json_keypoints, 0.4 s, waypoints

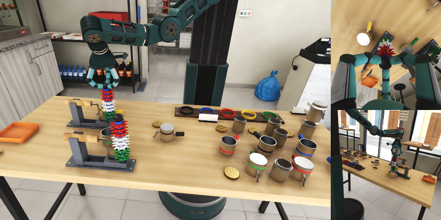R 295 -467 196, 0 0 -100, 100 9 0, 22, tips 0 -20 135, 16 9 135, -17 10 135. Base. Camera 1001 -203 521, -86 -2 -51, -4 100 3
{"arm": {"points": [294.7, -466.1, 316.1, 273.6, -468.4, 196.1, 315.8, -464.8, 196.1], "thumb": [0.0, -20.2, 135.5], "index": [16.2, 9.4, 134.7], "middle": [-17.0, 9.8, 134.8]}, "base": [0.0, 0.0, 0.000]}

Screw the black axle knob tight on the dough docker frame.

{"arm": {"points": [295.8, -467.1, 316.9, 282.2, -468.9, 196.9, 309.7, -466.5, 196.9], "thumb": [0.0, -12.9, 131.1], "index": [8.7, 4.9, 130.0], "middle": [-7.6, 4.4, 129.3]}}
